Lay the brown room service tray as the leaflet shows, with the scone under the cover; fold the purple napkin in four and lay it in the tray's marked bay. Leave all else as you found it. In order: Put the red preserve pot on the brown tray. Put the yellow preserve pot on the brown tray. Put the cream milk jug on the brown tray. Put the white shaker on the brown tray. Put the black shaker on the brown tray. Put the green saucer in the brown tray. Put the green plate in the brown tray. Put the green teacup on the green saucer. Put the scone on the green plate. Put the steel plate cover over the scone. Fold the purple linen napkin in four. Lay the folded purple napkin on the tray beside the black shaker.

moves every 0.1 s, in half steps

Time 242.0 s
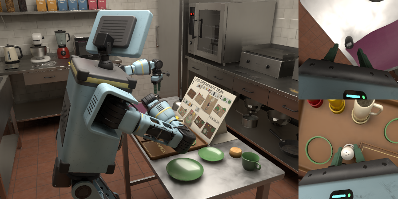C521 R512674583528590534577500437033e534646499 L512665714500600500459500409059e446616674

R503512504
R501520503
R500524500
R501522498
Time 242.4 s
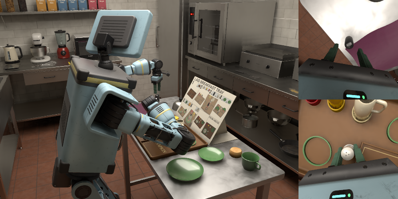C521 R512678583528590534577500437033e533648498 L512665714500600500459500409059e446616674

R502514501
R502510501
hold
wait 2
R502500501
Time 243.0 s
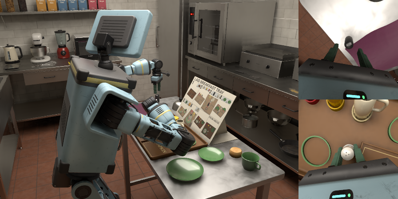C521 R512679583528590535577501437033e533648498 L512665714500600500459500409059e446616674

R502488501
R502480501
R502476501
R502482501
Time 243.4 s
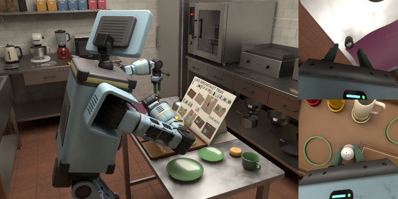C521 R513676584528590534577500437033e533647499 L512665714500600500459500409059e446616674

hold
hold
hold
R498502499
R498508499
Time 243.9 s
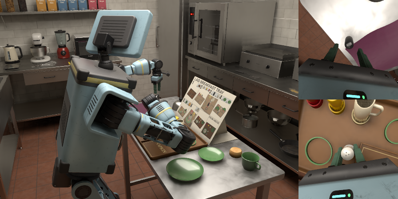C521 R513675584528590534577500437033e534647499 L512665714500600500459500409059e446616674

R498514499
R498516499
R500516500e502500496
R500512500
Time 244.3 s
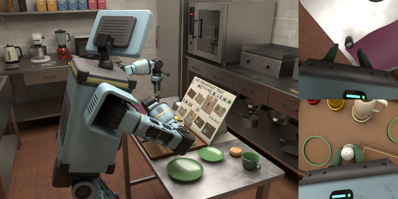C521 R512678584528590534577500437033e533648498 L512665714500600500459500409059e446616674

R500506500
hold
hold
R500502500500500500515 L500486500
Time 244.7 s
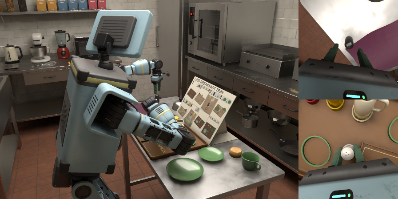C521 R512679584528590534577500437033e533648498 L512665714500600500459500409059e446616674

L500476500
L500488500
R500496500 L500510500
R500476500 L500516500
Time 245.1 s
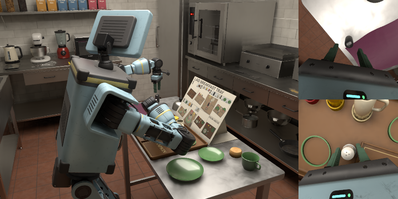C521 R512678583528590534577500437048e533648498 L512664714500600500459500409059e446616674

R500452500 L500508500
R500426500e515460520
R507412494496498498468e532426522
R522426473488494492500e544402501
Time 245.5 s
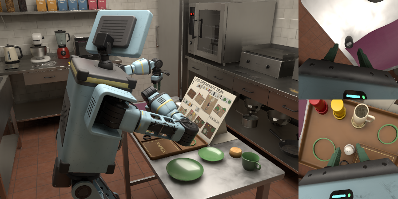C521 R513662582529590533578497438040e537639502 L512664714500600500459500409059e446616674

R539458446480492486500e544400477
R550486433475490482500e539408461
R552506427474490481500e530420456
R552512427474490481500e521432457
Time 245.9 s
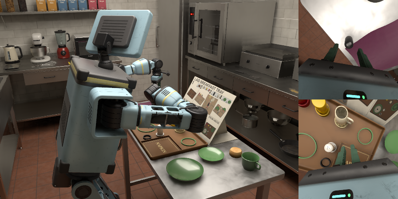C521 R524661567540590519581475446016e545619495 L512664714500600500459500409059e446616674

R551512429474488481500e515438459
R551512429472488480500e512452461
R552510427472490480500e507470461
R552510427474490481500e504480458
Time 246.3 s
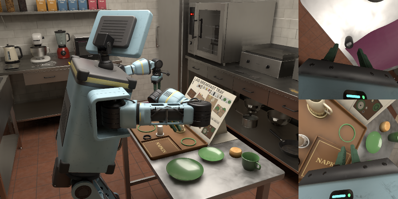C521 R535663552552585505579454460016e548609485 L512664714500600500459500409059e446616674

R551510429474488481500e503482457
R551510429472488480500e502482459
R551510429472490480500e499484460
R550512431474490481500e499486460
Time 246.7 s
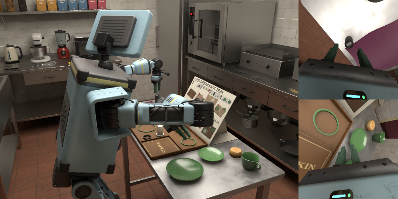C521 R547666537564576494574436478016e548605476 L512664714500600500459500409059e446616674

R547514434475490482500
R533526454482492487500
R517530477490496493500
R506526492
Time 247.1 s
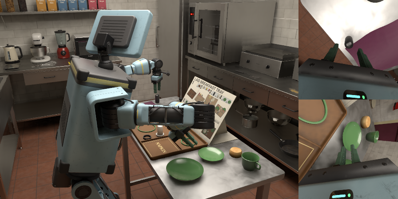C521 R553671528571570489569428489016e548605471 L512664714500600500459500409059e446616674

hold
R500504500
hold
hold
hold
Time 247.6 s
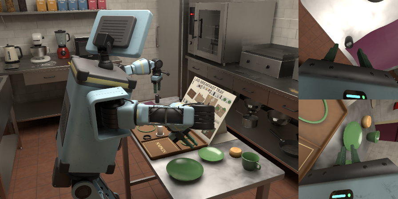C521 R553672528571570489569428489016e548606471 L512664714500600500459500409059e446616674

L499522497
L498542495
L498560495
L499562497
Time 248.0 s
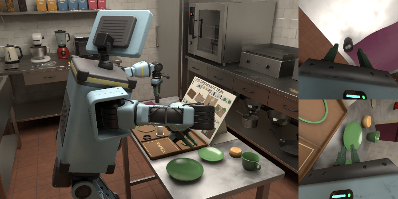C521 R553672528571570489569428489016e548606471 L512672713500600500459500409059e445619674

L500554500
L500538500
L500520500
hold
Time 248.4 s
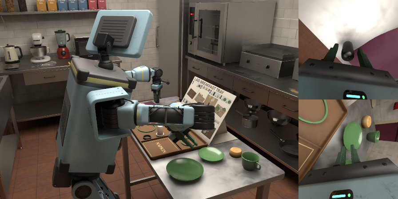C521 R553672528571570489569428489016e548606471 L512681713500600500459500409059e446623673

hold
L500500500500500500467
hold
hold
